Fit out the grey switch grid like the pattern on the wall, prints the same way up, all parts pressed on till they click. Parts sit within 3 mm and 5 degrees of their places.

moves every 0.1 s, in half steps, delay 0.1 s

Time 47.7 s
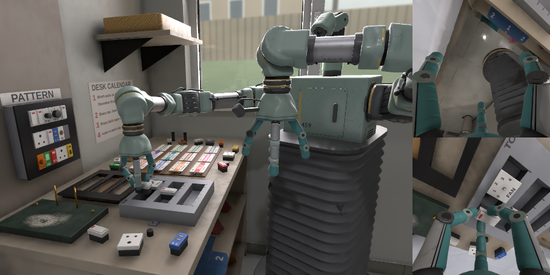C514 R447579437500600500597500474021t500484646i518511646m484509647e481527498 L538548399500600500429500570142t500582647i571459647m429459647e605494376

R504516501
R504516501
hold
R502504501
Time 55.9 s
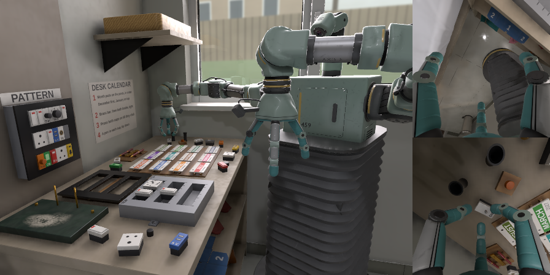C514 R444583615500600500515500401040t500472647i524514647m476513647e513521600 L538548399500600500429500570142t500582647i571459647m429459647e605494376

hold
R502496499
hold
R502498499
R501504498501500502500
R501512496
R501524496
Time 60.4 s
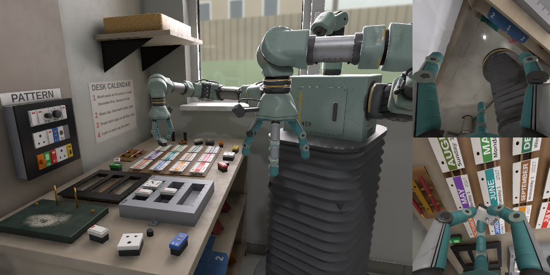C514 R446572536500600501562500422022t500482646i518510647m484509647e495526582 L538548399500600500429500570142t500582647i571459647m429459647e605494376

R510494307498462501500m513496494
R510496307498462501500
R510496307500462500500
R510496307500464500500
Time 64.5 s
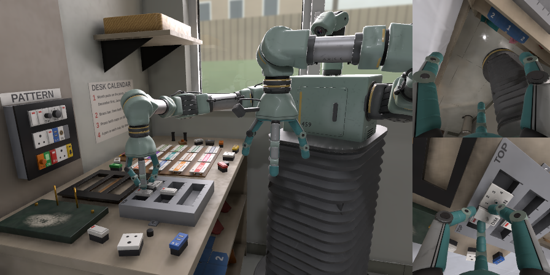C514 R449581443500600500596500472027t500480647i521511647m483510646e479531506 L538548399500600500429500570142t500582647i571459647m429459647e605494376

hold
Rt500498500i501501500m496503501
R502494499
R502482499m497502501
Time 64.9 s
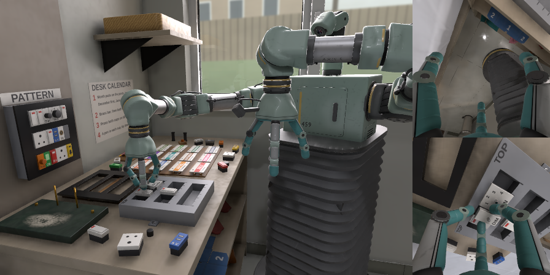C514 R449581443500600500596500472033t500476646i523513647m480512646e479531506 L538548399500600500429500570142t500582647i571459647m429459647e605494376

R502468499t500503501i496498500m502499501
R504460501t500505500i494497499m504497500
R504460501t500505500m505497500
R510472499t500506500i495497500m505497500
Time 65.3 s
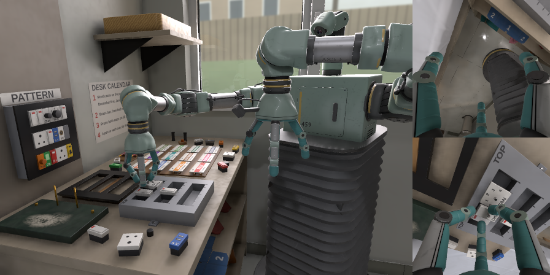C514 R449577442500600500596500472025t500481647i518511647m482511647e479528506 L538548399500600500429500570142t500582647i571459647m429459647e605494376

R514482498t500505500i496498500m505497500
R517492495t500505500i496498500m505497499
R519496494t500505500i495497500m505497500
Rt500505500m505497500
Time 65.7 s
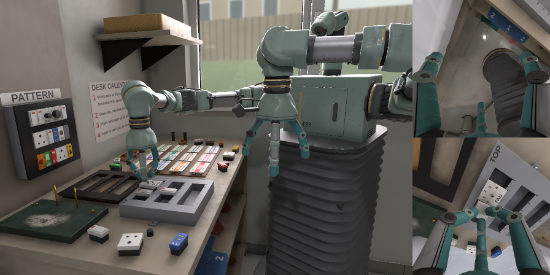C514 R451575442500600500596500472013t500487647i514508647m488507647e479527506 L538548399500600500429500570142t500582647i571459647m429459647e605494376

Rt500505500i496497500m505497500
Rt500505500i495497500m505497500
R504496501t500505500i495497500m505497500
Rt500504500i495497500m505497500
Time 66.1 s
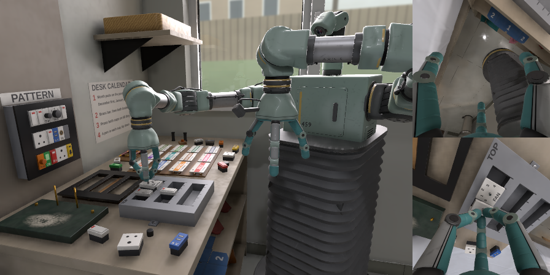C514 R452575441500600500596500472001t500493647i509505647m493505648e479527506 L538548399500600500429500570142t500582647i571459647m429459647e605494376

Rt500502499i496498499m502498499
Rt500506497i494497497m507495496
Ri494497496
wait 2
R502510499
R502524499
R502536501
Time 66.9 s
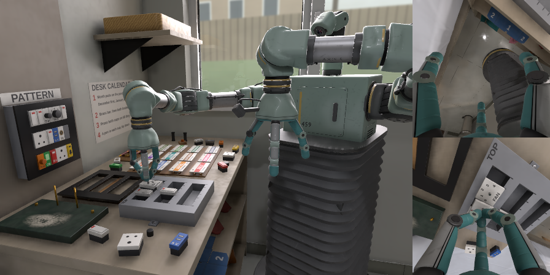C514 R452576441500600500596500472000t500494647i507504647m494504648e479528506 L538548399500600500429500570142t500582647i571459647m429459647e605494376

R504540501
R502546501i495497498m507496496
R502546501m506496496
R501538502t500505497i493496497m509496495
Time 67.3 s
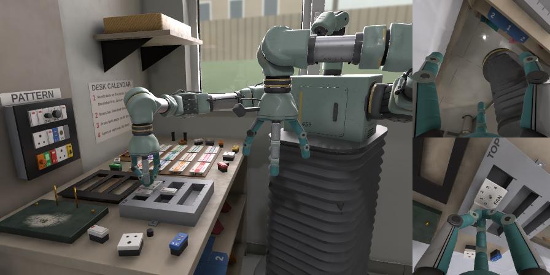C514 R452580441500600499596500472000t500495647i506504645m495503647e479530506 L538548399500600500429500570142t500582647i571459647m429459647e605494376

Rt500507497m509495495
hold
Rt500507497
hold
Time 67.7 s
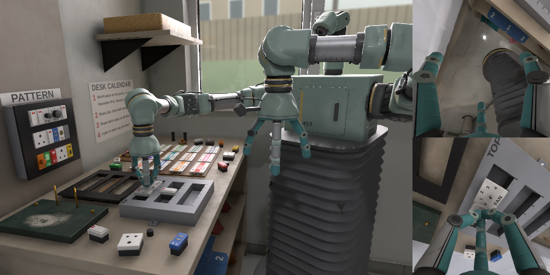C514 R452581441500600499596500472000t500494647i506503645m495502647e479531506 L539548399500600500429500570142t500582647i571459647m429459647e604494376

hold
R502518501
R502502501t500505498i495498499m506497497
R502474501t500502499i498499499m502499499
R502444501t500499500i501500500m499500500
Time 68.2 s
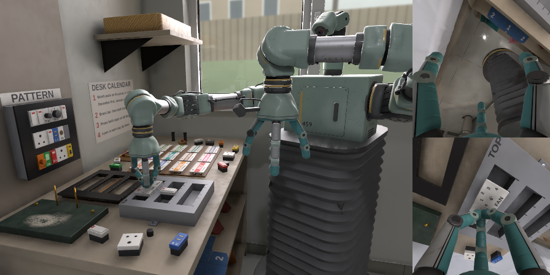C514 R452581441500600500596500472000t500494647i506503645m495502647e479531506 L538548399500600500429500570142t500582647i571459647m429459647e604494376

R504434501t500498500i502501500m498501500
R505436503t500492499i507504500m493503499
R507460502i505504500m494503499
Rt500495499i503503501
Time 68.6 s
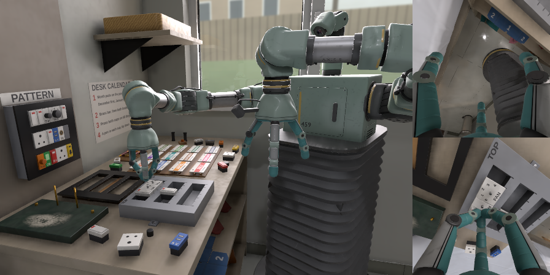C514 R452573441500600500596500472006t500489647i510505645m491505646e479525506 L538548399500600500428500570142t500582647i571459647m429459647e605493376

hold
hold
hold
R502496501
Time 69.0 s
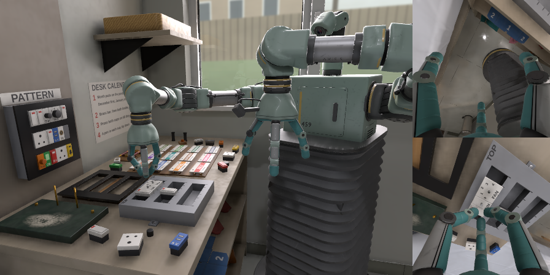C514 R452572441500600500596500472012t500486646i512507646m488506646e479524506 L538548399500600500429500570142t500582647i571459647m429459647e605494376

hold
B506501500
B516502500
B527504500
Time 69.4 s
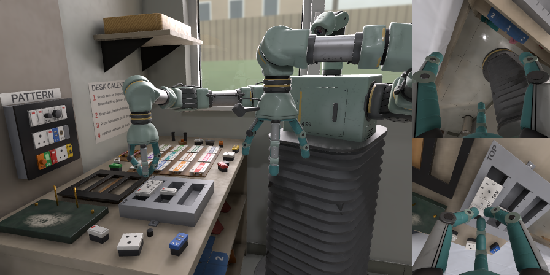C514 R451571440500600499596500472012t500486646i512507646m488506646e478524504 L537548398500600500429500570142t500582647i571459647m429459647e603494374

B536505500
B544507500
B548507500
B549507500
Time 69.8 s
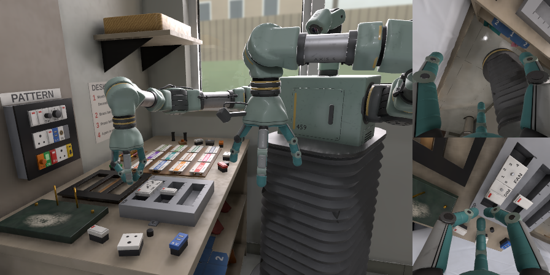C514 R440572425500600500596500472012t500486646i512507646m488506646e468524489 L526549383500600500429500570142t500582647i571459647m429459647e593494360

B546506500
B540506500
B532505500
B522504500
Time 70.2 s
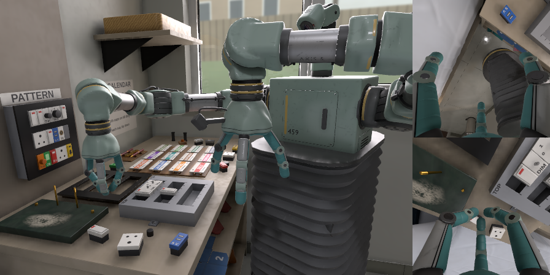C514 R430572412500600500596500472012t500486646i512507646m488506646e457524477 L516549369500600500429500570142t500582647i571459647m429459647e583493346

B511502500
hold
hold
hold
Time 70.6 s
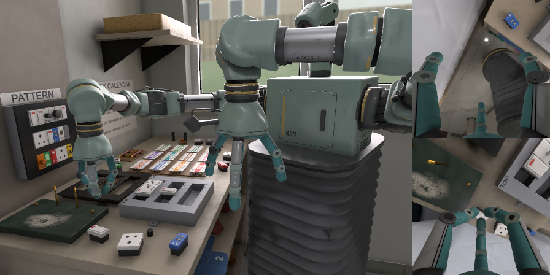C514 R429571410500600500596500472012t500486646i512507646m488506646e456524475 L516548368500600500429500570142t500582647i571459647m429459647e582493344

hold
hold
hold
hold
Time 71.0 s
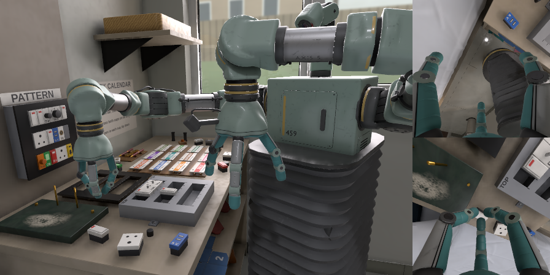C514 R428572409500600500596500472012t500486646i512507646m488506646e456524474 L515549367500600500429500570142t500582647i571459647m429459647e581494344

hold
hold
hold
hold
R504486501t500493500i507504500m494504500 L506496500
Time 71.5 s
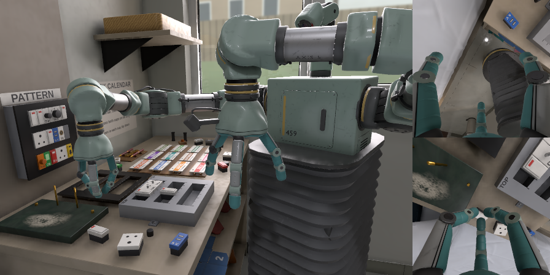C514 R429572410500600500596500472012t500486646i512507646m488506646e456524474 L515548367500600500429500570142t500582647i571459647m429459647e582494344

R503476503t500486500i513507500m488507500 L513492500
R501474510500502500500t500488500 L537488498
R497484526500506500500 L563486494
R488494560500514500500 L603482489
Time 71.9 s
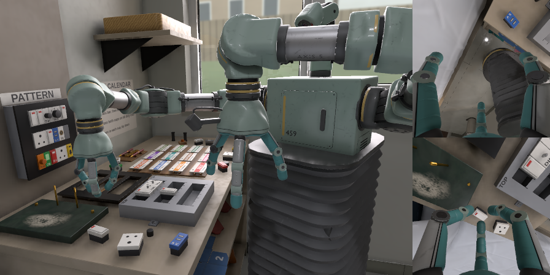C514 R428569410500600500596500471036t500473646i523513646m478512646e456523475 L517548367500600500429500570142t500582647i571459647m429459647e585493343

R480502595500524500500 L635478485
R469508636500532500500 L662474484
R463512665500540500500 L676472482
R457514681500544500500 L676474482
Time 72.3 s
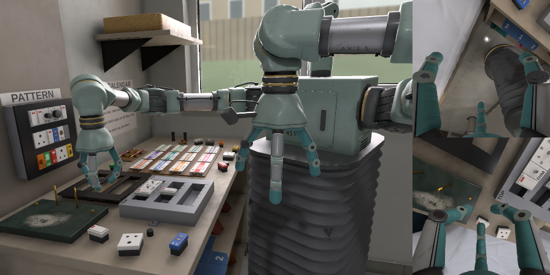C514 R425570425500600500592500460040t500472646i525514646m476513646e454524491 L537545365500600500429500570142t500582647i571459647m429459647e605492336

R455514688500546500500 L664476483
R454514691500546500500 L634480488
R454514693500546500500 L599486490
R454514693500546500500 L563492494
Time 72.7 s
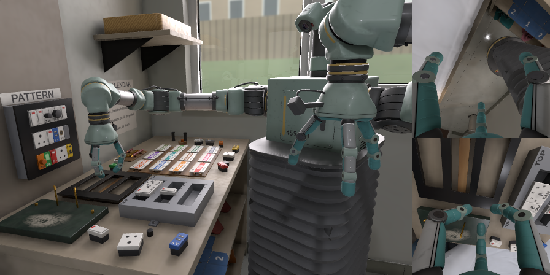C514 R418572453500600499579500439040t500472646i525514646m476513646e456527515 L561541362499600500429500570142t500582647i571459647m429459647e627492334

R454514693502546499500 L532498497
R454514693502546499500 L515502500
R454514691502546499500
R454514691500546500500
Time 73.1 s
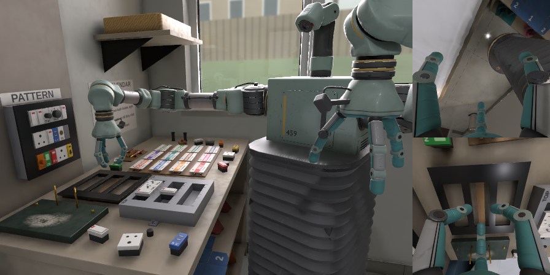C514 R410575483500600500562499421040t500472646i525514646m476513646e462527533 L567541362500600500429500570142t500582647i571459647m429459647e631493334

R454514691501546502500
R456512690501546502500
R458514683502544501500
R463516659502538501500
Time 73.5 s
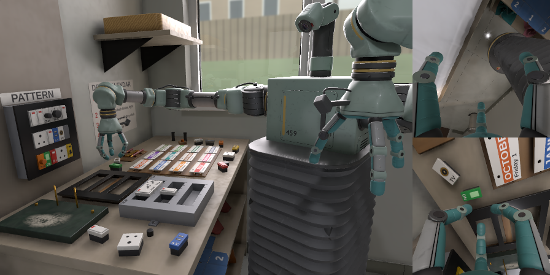C514 R401578516500600499538499408040t500472646i525514646m476513646e467527542 L567541362500600500429500570142t500582647i571459647m429459647e631493334

R473522627502532499500
R483526584
R491528548501512502500
R498520521501506502500
